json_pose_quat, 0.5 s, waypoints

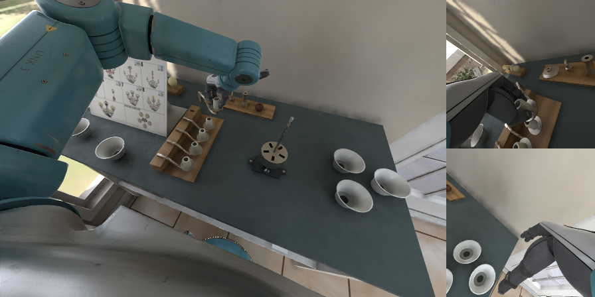R 539 -401 308, 0 0 -100, 100 0 0, 96, tips 15 -12 123, 21 106 124, 4 106 125. L 577 199 157, 4 11 -99, -50 -86 -11, 17, tips 15 -28 124, 21 -61 126, 3 -60 126. Base. Head 20 56. Camera 170 25 506, 53 20 -83, 35 -94 0
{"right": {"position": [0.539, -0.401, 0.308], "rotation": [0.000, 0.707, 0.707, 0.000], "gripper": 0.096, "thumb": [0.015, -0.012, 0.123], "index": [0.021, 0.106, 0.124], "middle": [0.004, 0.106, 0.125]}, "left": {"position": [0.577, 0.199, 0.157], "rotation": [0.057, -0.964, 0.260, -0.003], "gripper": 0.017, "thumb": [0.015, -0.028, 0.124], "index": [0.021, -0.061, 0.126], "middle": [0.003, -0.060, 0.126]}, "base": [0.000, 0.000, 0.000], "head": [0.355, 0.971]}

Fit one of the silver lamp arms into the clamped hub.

{"left": {"position": [0.534, 0.165, 0.174], "rotation": [0.047, -0.822, 0.568, -0.005], "gripper": 0.002, "thumb": [0.016, -0.043, 0.120], "index": [0.020, -0.051, 0.122], "middle": [0.004, -0.055, 0.123]}}
